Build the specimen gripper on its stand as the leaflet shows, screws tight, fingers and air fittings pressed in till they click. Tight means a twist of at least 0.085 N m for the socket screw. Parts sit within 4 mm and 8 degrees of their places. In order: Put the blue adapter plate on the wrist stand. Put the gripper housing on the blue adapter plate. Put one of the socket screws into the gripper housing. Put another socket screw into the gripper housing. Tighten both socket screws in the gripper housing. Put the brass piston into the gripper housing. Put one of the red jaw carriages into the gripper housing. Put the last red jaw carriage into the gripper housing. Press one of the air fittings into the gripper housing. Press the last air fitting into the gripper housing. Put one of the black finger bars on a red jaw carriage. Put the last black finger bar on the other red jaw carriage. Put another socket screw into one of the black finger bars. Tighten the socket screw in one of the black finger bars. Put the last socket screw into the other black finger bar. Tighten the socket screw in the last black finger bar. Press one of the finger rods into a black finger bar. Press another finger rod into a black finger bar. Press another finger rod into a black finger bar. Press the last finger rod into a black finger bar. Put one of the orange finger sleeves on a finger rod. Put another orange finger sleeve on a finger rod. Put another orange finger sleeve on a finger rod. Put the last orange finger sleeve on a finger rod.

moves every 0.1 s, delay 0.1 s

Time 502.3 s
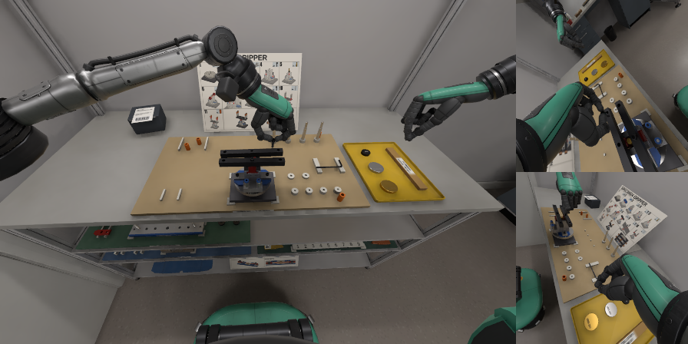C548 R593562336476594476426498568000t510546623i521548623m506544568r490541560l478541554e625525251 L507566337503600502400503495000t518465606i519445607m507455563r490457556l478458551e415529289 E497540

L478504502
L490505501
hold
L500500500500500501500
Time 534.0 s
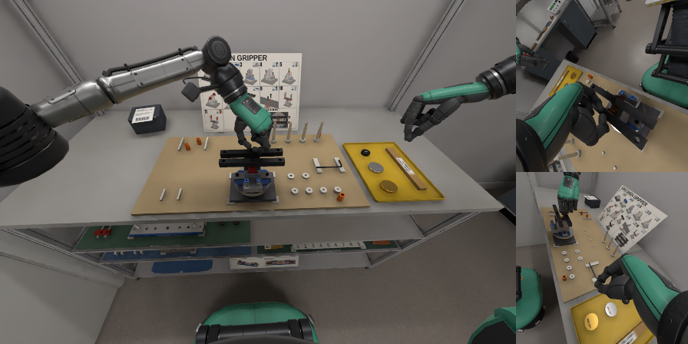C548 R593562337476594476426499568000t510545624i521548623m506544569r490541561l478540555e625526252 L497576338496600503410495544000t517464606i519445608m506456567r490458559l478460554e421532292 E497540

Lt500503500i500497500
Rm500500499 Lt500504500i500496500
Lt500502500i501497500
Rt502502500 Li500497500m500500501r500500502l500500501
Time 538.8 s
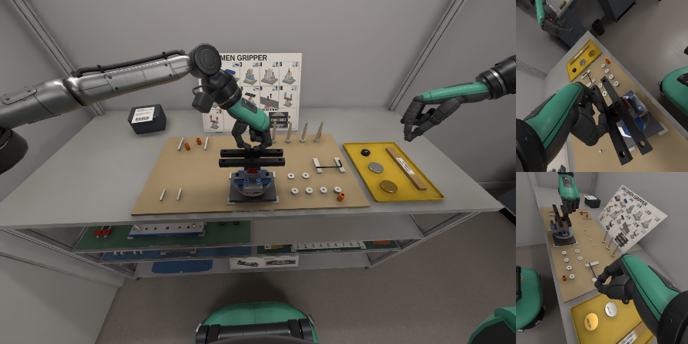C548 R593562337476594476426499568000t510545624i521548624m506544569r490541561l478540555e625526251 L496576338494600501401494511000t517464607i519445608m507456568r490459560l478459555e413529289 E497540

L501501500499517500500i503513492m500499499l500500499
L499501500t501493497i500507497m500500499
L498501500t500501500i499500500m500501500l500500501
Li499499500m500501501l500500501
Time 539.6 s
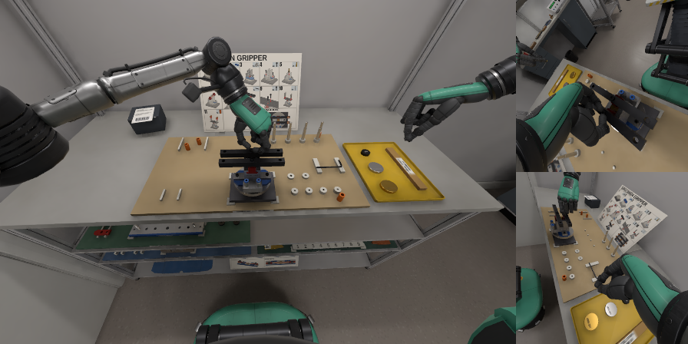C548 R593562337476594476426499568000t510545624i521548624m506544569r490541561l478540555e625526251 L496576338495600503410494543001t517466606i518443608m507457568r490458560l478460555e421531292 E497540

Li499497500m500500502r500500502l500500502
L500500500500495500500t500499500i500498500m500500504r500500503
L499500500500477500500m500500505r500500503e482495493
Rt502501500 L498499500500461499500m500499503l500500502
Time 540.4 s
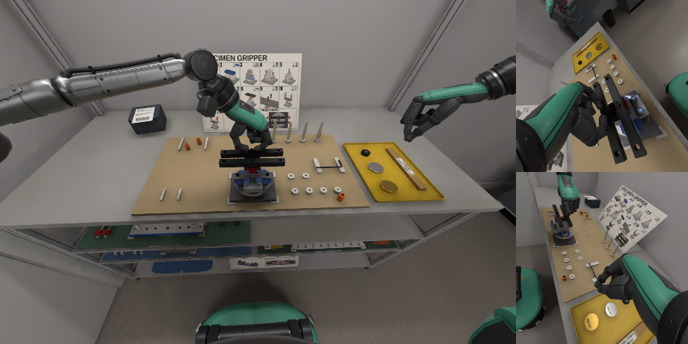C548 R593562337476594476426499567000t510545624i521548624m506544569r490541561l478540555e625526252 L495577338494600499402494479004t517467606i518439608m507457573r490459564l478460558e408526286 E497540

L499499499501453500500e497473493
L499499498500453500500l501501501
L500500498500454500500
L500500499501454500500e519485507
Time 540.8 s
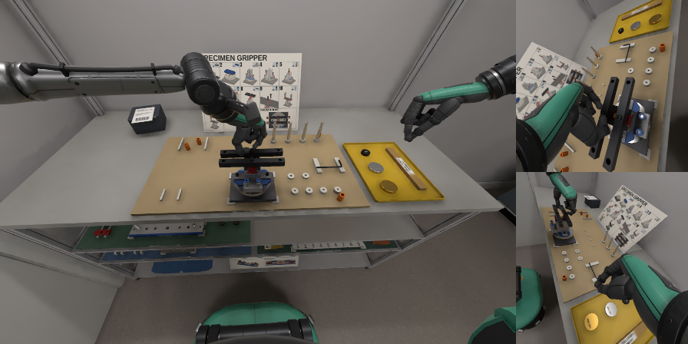C548 R593562337476594476426499568000t510545624i521548624m506544569r490541561l478540555e625526252 L495576337496600495438494422004t517467606i518439608m507457574r490460566l479461560e406516283 E497540

L500500499501453500500
L500499499500453501500e531486511
L500499499500453501500
L500499499500453501500
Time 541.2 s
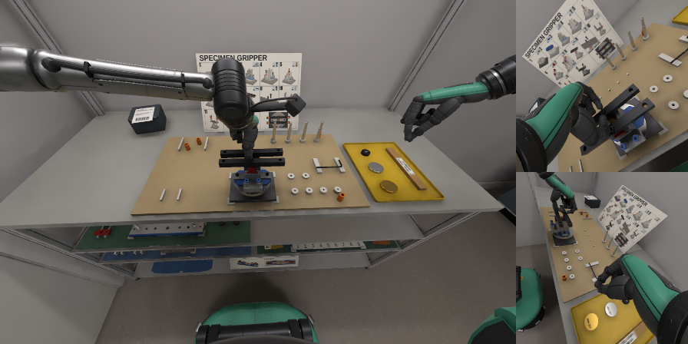C548 R593562337476594476426499568000t510545624i521548624m506544569r490541561l478540555e625525251 L495576337501600494502494400004t517467606i518439608m507457574r490460566l479461560e416511286 E497540

L501500498500453501500e540499512
L501500498500453501500
L501500498500454501500e539504509
L501500498499460501500t500497500i500504500
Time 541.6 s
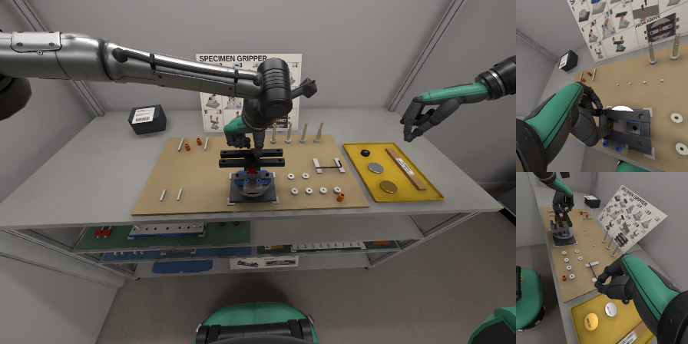C548 R593562337476594476426499568000t510545624i521548624m506544569r490541561l478540555e625526252 L495576337504600496565494425004t517467606i518439608m507457574r490460566l479461560e431510291 E497540

L500500499499477501500t500495500i500505500
L499500500i500505500
Li501505500
L499500500t501503500i501505500
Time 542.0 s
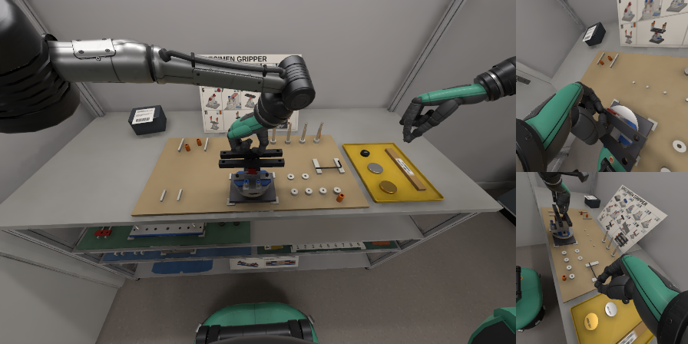C548 R593562337476594476426499568000t510545624i521548624m506544569r490541561l478540555e625526252 L495577337504600497589495454000t517463606i518443608m507457574r490460566l479461560e439512293 E497540

Lt501499498i501504497r500500499
Lm500500499l500500499
Lt500495498i500503498m500500498r500500498l500500498
L500500500500507500500t500495498
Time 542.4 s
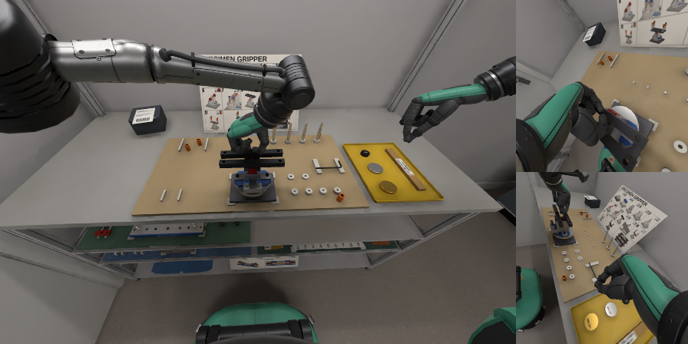C548 R593562337476594476426499568000t510545624i521548624m506544569r490541561l478540555e625526252 L495577337504600497588495454000t518465606i519446607m507457573r490460565l479461559e440512293 E497540

L500500500500525500500t501494498i501504499m500500498r500500498
L499500501500542500500i501505498l500500499e470492493
L499501501499550500500t501493497i501506497
L500501501499552500500e459499489
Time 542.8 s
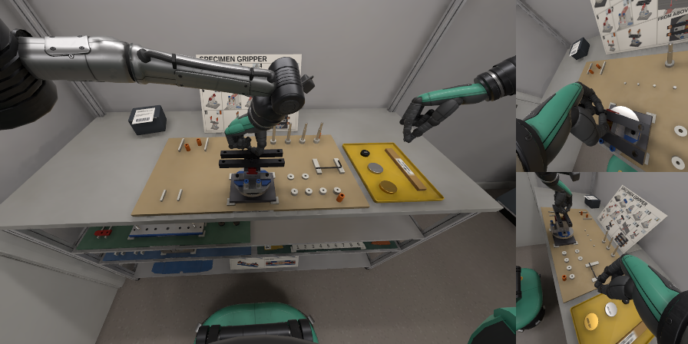C548 R593562337476594476426498568000t510545624i521548624m506544569r490541561l478540555e625526252 L495576337503600496568495427000t518464606i519445608m507457571r490460563l479461557e432510291 E497540

L500501501499552500500t500492496i501507496m500500499r500499499l500499499
L501501501500552499500e462507487
L501501500500552499500t501491495i502508495m500500498r500499498
L501501500499552500500
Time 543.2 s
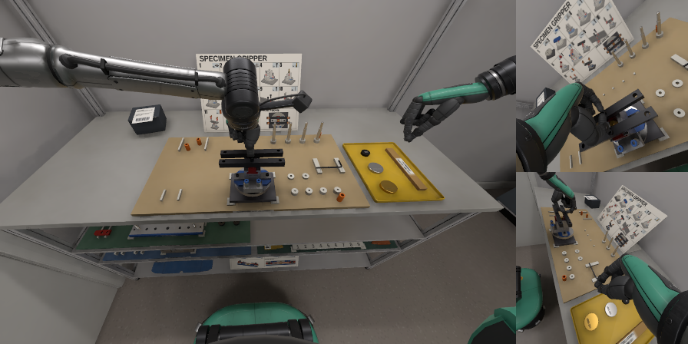C548 R593562337476594476426499568000t510545624i521548624m506544569r490541561l478540555e625526252 L495576338499600494497494400000t517464606i519445608m507457570r490459562l478460556e416511286 E497540

L501501501499550500500t501490495i502509495l501500499
L501501501499548499500e486517496
L501501500499547499500t502489494i501510494
L502501500500547499500
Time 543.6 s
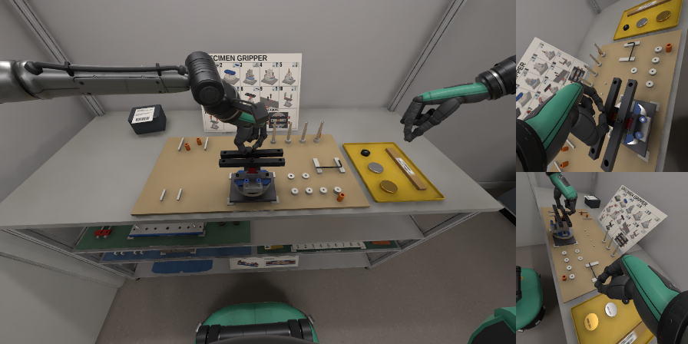C548 R593562337476594476426499568000t510545624i521548624m506544569r490541561l478540555e625526251 L496576338495600496430493429000t517464606i521445608m507457569r490459561l479460555e407517283 E497540

L502501500499548499500t502488493i501512493m500500499r499500499l500500499
L501501500499550499500t502487492
L501501500499552500500e528517516
L501501499499551500500t502486491i503513492m500499499
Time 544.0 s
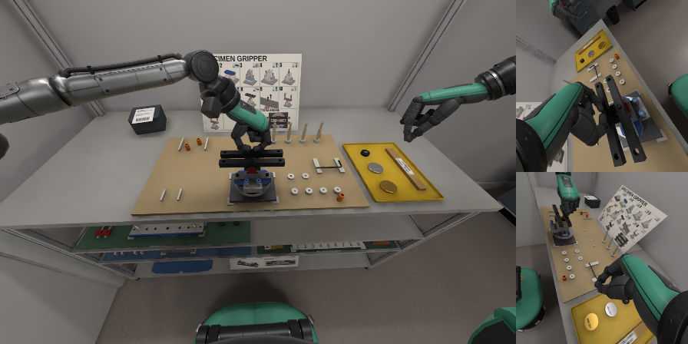C548 R593562337476594476426499568000t510545624i521548624m506544569r490541561l478540555e625526252 L496576338494600500400494493000t518464606i519445608m507457568r490459560l479460555e410528287 E497540

L501501499498535500500
L500501499498515500500t502487492i503512493r500500499l500500499
L499501500499504500500t500494497i501505497
L498501500t500501500i500499500m500501501r500500501l500500501
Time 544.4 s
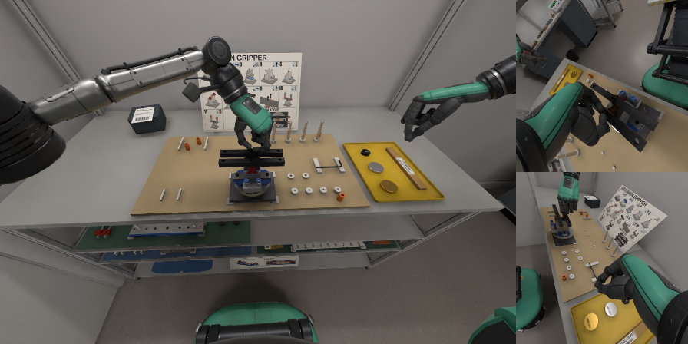C548 R593562336476594476426498568000t510545624i521548624m506544569r490541561l478540555e625525251 L497576338495600503410494543000t518464606i519445608m507456567r490459560l478460554e420531292 E497540

L498501500r500500501l500500501
L498501500t500503500i500498500
Lt500503500i500497500
Lt500503500i500497500
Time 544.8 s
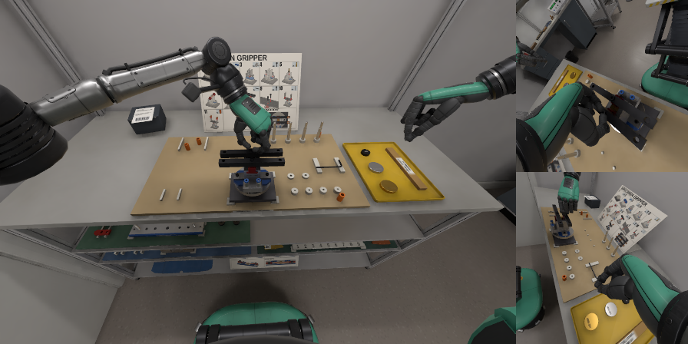C548 R593562337476594476426498568000t510545624i521548624m506544569r490541561l478540555e625526251 L496576338495600502410495543000t518465606i519444608m507457568r490459560l478460555e421531292 E497540

Lt500501500i500497500
hold
Rt502502500 L500500500500492500500i499498500m500500501r500500501l501500501
L499500501501473500500m500500504r500500502l501501502e478493491
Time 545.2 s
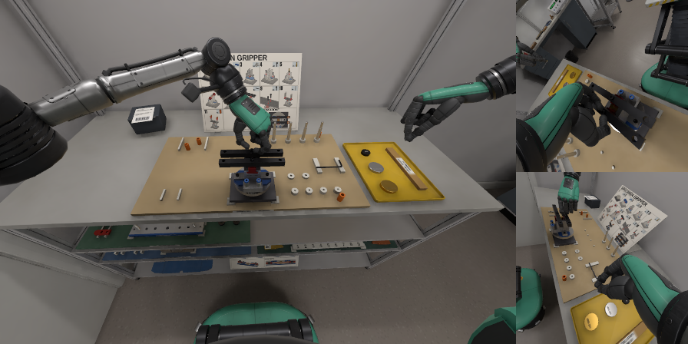C548 R593562336476594476426499568000t510545624i521548624m506544569r490541561l478540555e625525251 L496577338495600502410495543004t518467606i519440608m507457568r490459560l478460555e421531292 E497540

Rt502500500i500501500 L498500501501458500500m499500505r500501503l501501503
Rm500499501r500500501l501499501 L497500499501452500500r500501503
Rt502501500 L498501499501451499500r500500502e476479485
Rt502502500i500499500 L499500499501452499500
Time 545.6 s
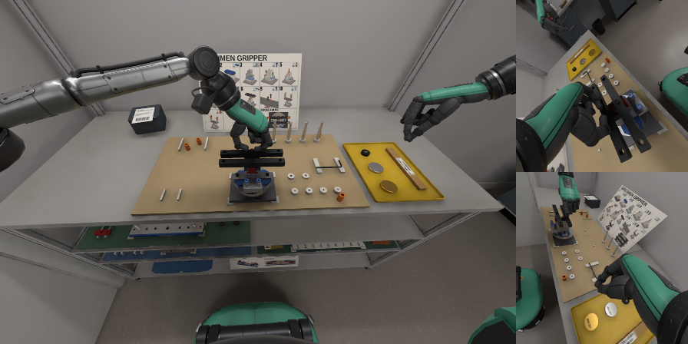C548 R593562337476594476426499568000t510545624i521549623m506544569r490541561l478540555e625526252 L495577338493600500401493491004t518467606i518439607m506457573r490460563l479461558e410527287 E497540

L499500499500453499500i500500501r500500501
Rt502501500r500500499 L499500499500454500500
Ri499500500r499500500 L499500499500454500500
Rt502501500m500500501r500500501 L499500499500452500500e516481504
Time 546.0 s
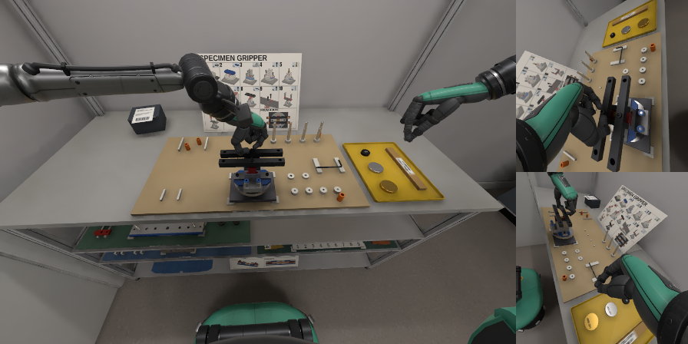C548 R593562337476594476426499568000t510545625i521548624m506544570r490541562l479539556e625526252 L495577338495600496430494429004t518467606i518439608m506457573r490460565l479461558e406517283 E497540

Rl500500501 L499500499501451500500
Rt502501500 L500500499501450501500e531485511
Rm500500501 L501500499500450501500
L501500499500450501500e541491513
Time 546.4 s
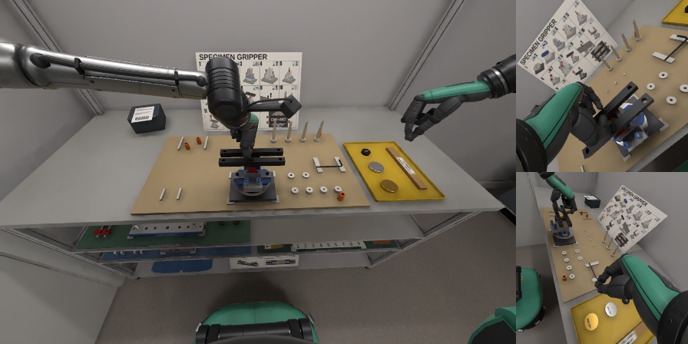C548 R593561336476594476426499568000t510544625i520549624m506544570r490541563l479539557e625525251 L495576337500600494494494400004t518467606i518439608m506457573r490460565l479461558e415509285 E497540

L501499498500453501500l500500501
L501499498500471501500
Rr500500501 L500501499500489501500m500500501r500500501
hold
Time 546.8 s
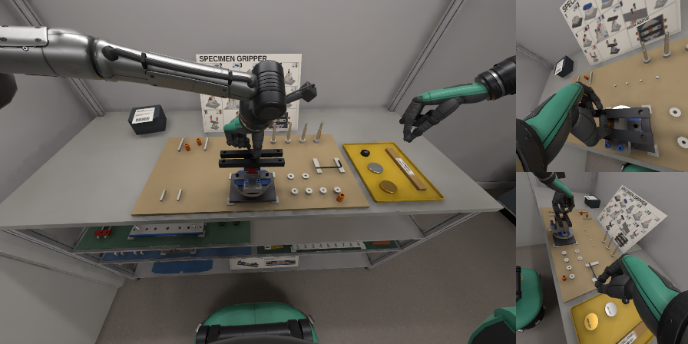C548 R593562337476594476426499568000t510544625i520549624m506544570r490541563l478539557e625526252 L495577337503600495552495415005t518467606i518439608m506457573r490460565l479461559e428508290 E497540

Ri501500500 L500500499
hold
hold
hold
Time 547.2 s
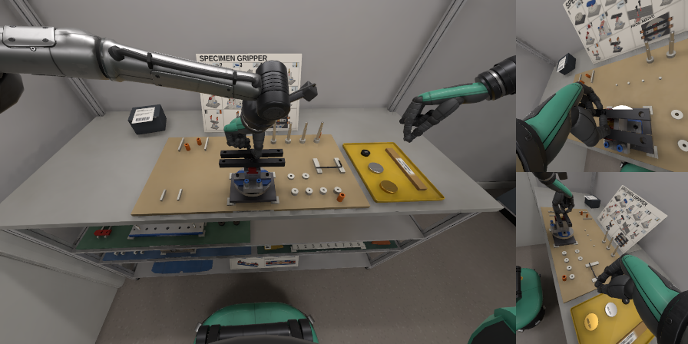C548 R593562337476594476426499568000t510544625i521549624m506544570r490541564l478539557e625526252 L495577336502600495554495416004t518467606i518439608m506457574r490460566l478461559e429508290 E497540

hold
hold
Ri499500500 Li500500499
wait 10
L499499500499500499500t500496500i500504500
L499499500499501498500
Lt500496500i501504500
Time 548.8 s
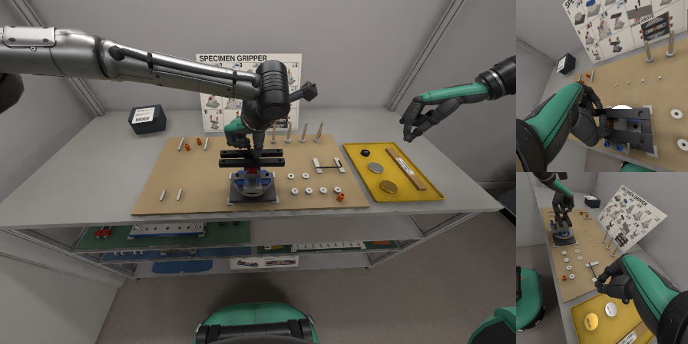C548 R593562337476594476426499568000t510544625i521549624m506544571r490541564l478539557e625526252 L495577336503600495554494416003t518467606i518440607m506457574r490460566l478461559e429508290 E497540

L500500500i501505500
Lt500503500
Lt500499498i500503498
L501500500499500500500t501488492i502511492m500500498r500500498l501500498
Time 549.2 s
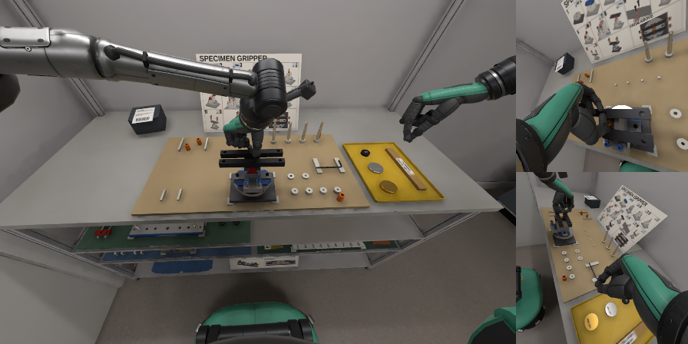C548 R593562337476594476426499568000t510544625i521549624m506544571r490541564l478539557e625526252 L495577337504600494553493416000t518464606i519444608m506457574r490460566l478461559e428508290 E497540

Lt503479487i504517487m500500497r500500497
Lt503477485i504519485m500500497l501500497
L500500500t504476484i505521484m500500497r500500497
Lm500500497r500500497l501500498
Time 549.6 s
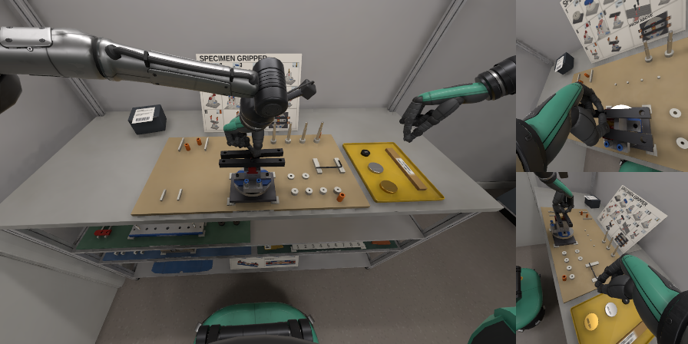C548 R593562337476594476426499568000t510544625i521549624m506544571r490541564l478539557e625526252 L495577337504600493553492416000t518464606i519444607m506457571r490460563l479461557e428509290 E497540

Lt503477484m500500497l500500498
Rt502500500 Lm500500497r500500497l500500498
hold
Lm500500497r500499497l500499498
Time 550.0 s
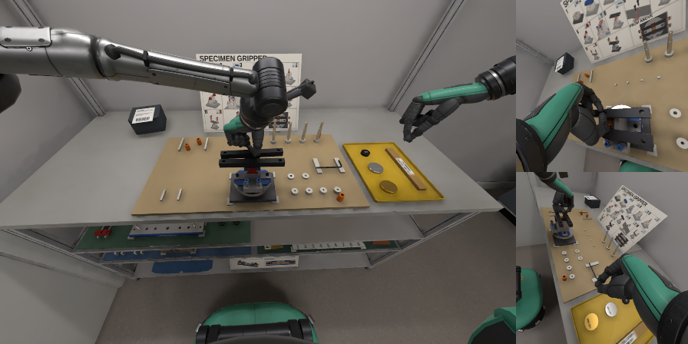C548 R593562337476594476426499568000t510544625i521549624m506544571r490541564l478539557e625526252 L495577337504600494553493416000t518463606i519444608m506457567r490460560l479461554e428508290 E497540

hold
hold
Lm500499498r500499499l500499499
hold
hold
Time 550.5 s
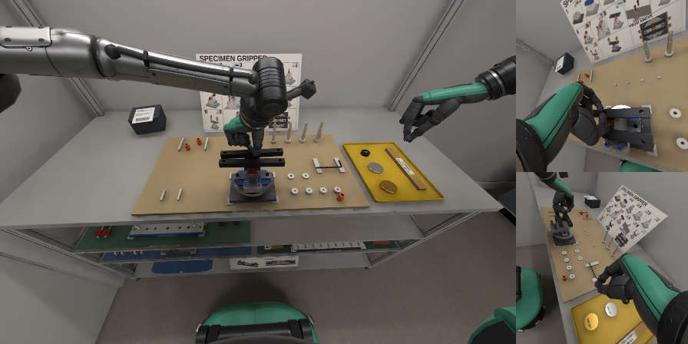C548 R593562337476594476426499568000t510544625i521549624m506544571r490541564l478539557e625526252 L495577337504600494553493416000t518463606i519444608m506456563r490459557l478459552e428508290 E497540

Li505522482m500499499r499499499l500499499
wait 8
Rt502501500
hold
hold
hold
hold
L500501500500509500500
L500501500500518500500
L500501500500514500500
